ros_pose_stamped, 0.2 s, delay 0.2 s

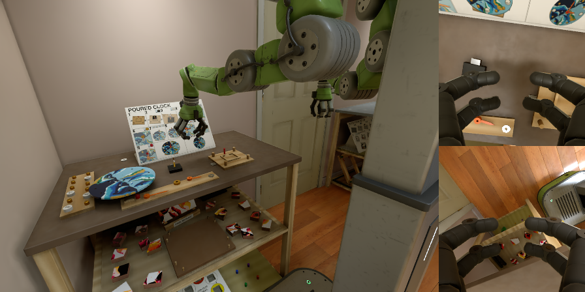R 368 -415 974, 0 0 -100, -86 51 0, 30, tips 18 -23 131, 18 23 131, -18 23 131, -18 -23 131. L 538 234 964, 22 2 -98, 7 -100 0, 34, tips 18 28 131, 18 -22 131, -18 -22 131, -18 22 131. Base. Camera -230 537 1211, 81 -47 -34, -51 -86 -5
right_pose: {position: {x: 0.3683, y: -0.4150, z: 0.9745}, orientation: {x: -0.496, y: 0.868, z: 0.000, w: 0.002}}
right_gripper: {position: 0.0299}
right_thumb: {thumb_x: 0.0184, thumb_y: -0.0229, thumb_z: 0.1307}
right_index: {index_x: 0.0184, index_y: 0.0230, index_z: 0.1305}
right_middle: {middle_x: -0.0184, middle_y: 0.0229, middle_z: 0.1305}
right_ring: {ring_x: -0.0184, ring_y: -0.0228, ring_z: 0.1307}
left_pose: {position: {x: 0.5382, y: 0.2341, z: 0.9639}, orientation: {x: -0.993, y: -0.033, z: -0.111, w: 0.006}}
left_gripper: {position: 0.0340}
left_thumb: {thumb_x: 0.0184, thumb_y: 0.0279, thumb_z: 0.1312}
left_index: {index_x: 0.0184, index_y: -0.0221, index_z: 0.1307}
left_middle: {middle_x: -0.0184, middle_y: -0.0221, middle_z: 0.1307}
left_ring: {ring_x: -0.0184, ring_y: 0.0221, ring_z: 0.1307}
base: {forward: 0.0000, left: 0.0000, turn_left: 0.000}

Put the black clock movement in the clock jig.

right_pose: {position: {x: 0.3682, y: -0.4149, z: 0.9745}, orientation: {x: -0.496, y: 0.868, z: 0.000, w: 0.001}}
right_thumb: {thumb_x: 0.0184, thumb_y: -0.0228, thumb_z: 0.1307}
right_index: {index_x: 0.0184, index_y: 0.0231, index_z: 0.1302}
right_middle: {middle_x: -0.0184, middle_y: 0.0230, middle_z: 0.1303}
right_ring: {ring_x: -0.0184, ring_y: -0.0223, ring_z: 0.1309}
left_pose: {position: {x: 0.5397, y: 0.2782, z: 0.9571}, orientation: {x: -0.989, y: -0.042, z: -0.139, w: 0.007}}
left_gripper: {position: 0.0221}
left_thumb: {thumb_x: 0.0184, thumb_y: 0.0215, thumb_z: 0.1293}
left_index: {index_x: 0.0184, index_y: -0.0165, index_z: 0.1287}
left_middle: {middle_x: -0.0184, middle_y: -0.0165, middle_z: 0.1287}
left_ring: {ring_x: -0.0184, ring_y: 0.0165, ring_z: 0.1287}
